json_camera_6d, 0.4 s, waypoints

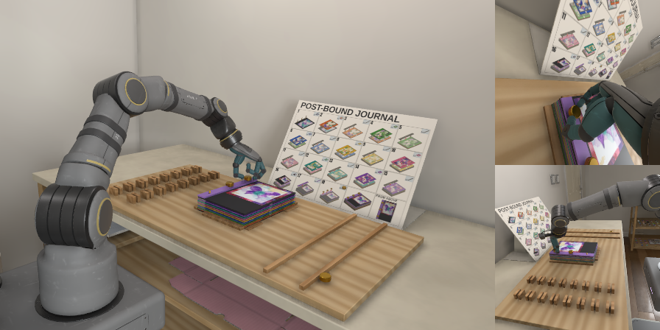R 3 44 1166, -6 96 27, 100 7 -5, 14, tips 16 21 91, 15 56 91, 5 38 53. Base. Camera 1254, 5 -96 -28
{"arm": {"position": [0.003, 0.044, 1.166], "rotation": [0.067, -0.267, 0.961, 0.996, 0.075, -0.049], "gripper": 0.014, "thumb": [0.016, 0.021, 0.091], "index": [0.015, 0.056, 0.091], "middle": [0.005, 0.038, 0.053]}, "base": [0.000, 0.000, 0.000]}

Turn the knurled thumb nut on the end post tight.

{"arm": {"position": [0.001, 0.044, 1.166], "rotation": [-0.766, -0.212, 0.606, 0.641, -0.182, 0.746], "gripper": 0.013, "thumb": [0.016, 0.020, 0.091], "index": [0.014, 0.057, 0.092], "middle": [0.005, 0.037, 0.057]}, "base": [0.000, 0.000, 0.000]}
